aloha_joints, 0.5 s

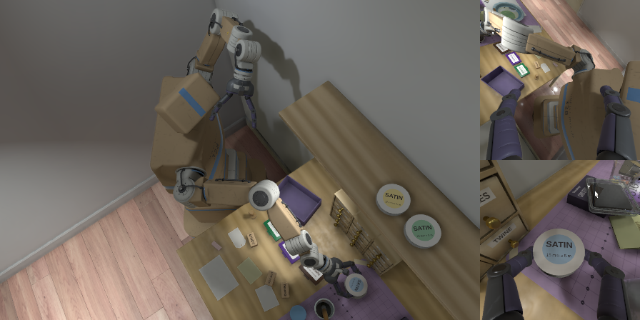R joints 109 2 125 70 29 -14 -52, 635 -573 57, 68 -34 -65, -44 -90 1, 65, tips 0 -44 146, 0 38 146. L joints 155 8 -98 74 -8 74 -114, 236 -86 464, -30 -64 -71, -94 6 34, 126, tips 0 75 146, 0 -74 147. Torso joints 325. Camera 446 -732 1518, -16 42 -89, 99 3 -16
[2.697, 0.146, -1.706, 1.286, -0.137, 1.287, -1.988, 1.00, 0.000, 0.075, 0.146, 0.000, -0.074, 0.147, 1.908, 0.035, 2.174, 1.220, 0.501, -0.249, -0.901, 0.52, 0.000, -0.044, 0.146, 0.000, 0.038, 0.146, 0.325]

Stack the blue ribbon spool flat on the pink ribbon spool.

[2.697, 0.146, -1.706, 1.287, -0.137, 1.286, -1.988, 1.00, 0.000, 0.075, 0.146, 0.000, -0.074, 0.147, 1.804, 0.007, 2.158, 1.227, 0.396, -0.391, -0.809, 0.40, 0.000, -0.041, 0.146, 0.000, 0.033, 0.146, 0.325]
